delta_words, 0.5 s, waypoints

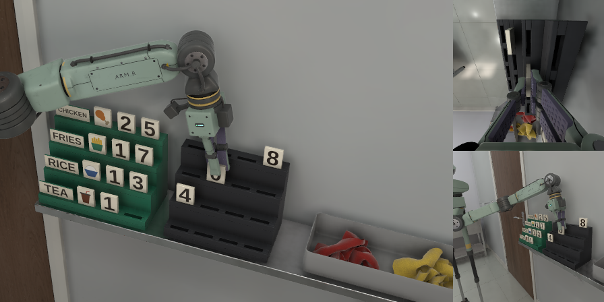R 29 853 1089, 20 98 -7, 30 0 95, 6. Camera 1782, 3 60 80, 100 -6 0

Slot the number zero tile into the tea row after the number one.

R left 4 up 42 near 4 close 6
